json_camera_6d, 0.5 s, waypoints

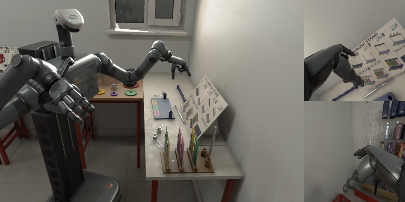R -192 25 647, 73 65 22, 21 9 -97, 96, tips 17 -13 122, 29 106 123, 6 107 125, -18 107 121. L 181 -159 1304, 22 85 48, -97 22 4, 58, tips 16 4 124, 28 -100 125, 6 -42 79, -13 -40 66. Base. Camera 772, 3 -88 -47
{"right": {"position": [-0.192, 0.025, 0.647], "rotation": [0.651, -0.755, 0.076, 0.213, 0.086, -0.973], "gripper": 0.096, "thumb": [0.017, -0.013, 0.122], "index": [0.029, 0.106, 0.123], "middle": [0.006, 0.107, 0.125], "ring": [-0.018, 0.107, 0.121]}, "left": {"position": [0.181, -0.159, 1.304], "rotation": [0.071, 0.478, -0.875, -0.974, 0.223, 0.043], "gripper": 0.058, "thumb": [0.016, 0.004, 0.124], "index": [0.028, -0.100, 0.125], "middle": [0.006, -0.042, 0.079], "ring": [-0.013, -0.040, 0.066]}, "base": [0.000, 0.000, 0.000]}

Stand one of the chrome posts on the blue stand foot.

{"right": {"position": [-0.192, 0.025, 0.647], "rotation": [0.651, -0.755, 0.076, 0.213, 0.086, -0.973], "gripper": 0.096, "thumb": [0.017, -0.013, 0.122], "index": [0.029, 0.106, 0.124], "middle": [0.006, 0.107, 0.125], "ring": [-0.018, 0.107, 0.121]}, "left": {"position": [0.181, -0.159, 1.304], "rotation": [0.071, 0.478, -0.875, -0.974, 0.223, 0.043], "gripper": 0.059, "thumb": [0.017, 0.002, 0.123], "index": [0.029, -0.099, 0.125], "middle": [0.006, -0.044, 0.075], "ring": [-0.013, -0.040, 0.067]}, "base": [0.000, 0.000, 0.000]}
